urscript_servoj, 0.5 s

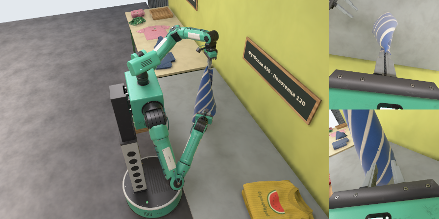R joints 5 36 -16 139 -121 50 168, 464 -98 1133, 54 81 -25, 83 -56 -1, 32. L joints 122 25 -88 91 119 -103 -109, 527 70 1404, 1 0 -100, -1 100 0, 2. Torso joints 759. Base. Camera -40 -1236 2297, 13 73 -68, 97 -23 -6
servoj([0.0796, 0.6219, -0.2798, 2.4276, -2.1173, 0.8641, 2.9321]) # right
rq_move(182) # right
servoj([2.1293, 0.4389, -1.5394, 1.5951, 2.0829, -1.8042, -1.9014]) # left
rq_move(251) # left
set_torso([0.759])
set_base([0.000, 0.000, 0.0000])

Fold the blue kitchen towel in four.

servoj([0.1705, 0.5005, -0.3031, 2.3538, -2.0955, 0.9818, 2.8674]) # right
servoj([2.0986, 0.4382, -1.4978, 1.5951, 2.0632, -1.8306, -2.2402]) # left
rq_move(255) # left
set_torso([0.760])
set_base([0.000, 0.000, -0.0001])
